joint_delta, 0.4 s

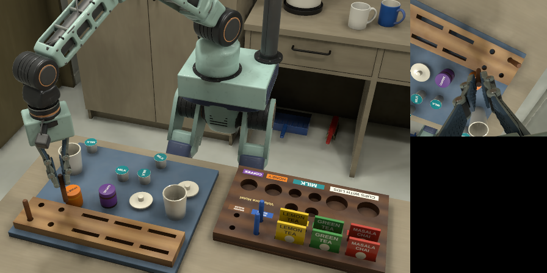R joints 26 44 9 69 -6 67 -57, 604 -213 146, 1 1 -100, 64 -77 0, 11. Torso joints 338. Base. Camera 1372 365 965, -76 -23 -61, -29 96 0

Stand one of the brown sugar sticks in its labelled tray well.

R438400511623505478581497
